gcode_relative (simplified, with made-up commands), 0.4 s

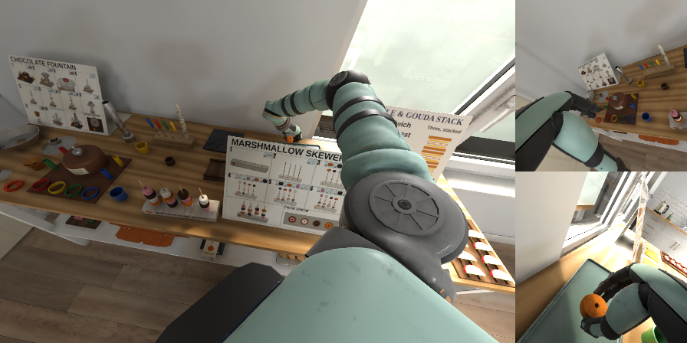R 477 -584 89, 19 -19 -96, -70 -72 0, 29, tips 12 17 104, 18 59 105, 3 59 105. L 415 144 519, 0 0 -100, -100 0 0, 81, tips 13 10 103, 18 -89 104, 3 -90 105. Base. Head -39 47. Camera 109 -52 606, 46 -43 -78, -62 -78 6

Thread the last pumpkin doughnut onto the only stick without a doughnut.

T1 G91 G1 X71.9 Y58.9 Z23.7 A-0.4 B-0.4 C2.2 S12.9
T1 M100 (thumb) 0.5 2.9 -0.6
T1 M100 (index) -0.5 -3.5 -1.0
T1 M100 (middle) 0.2 -2.2 -0.2
